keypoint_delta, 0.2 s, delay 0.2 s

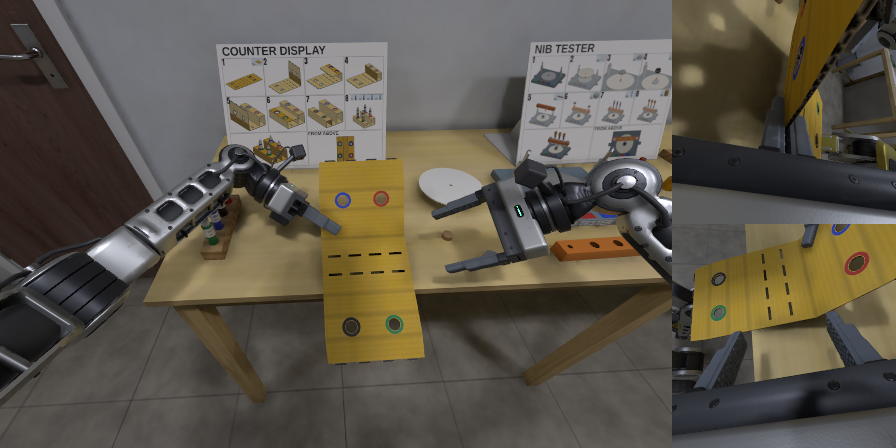R 181 333 301, -77 62 15, -7 -32 94, 85. L -5 373 368, 84 47 -28, 5 -58 -81, 2. Base. Head 0 45. Camera 1206, 0 70 71, 100 0 0

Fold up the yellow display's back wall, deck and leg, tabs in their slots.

R486449590508496470510534479 L502522480497521528497509524 B500500500
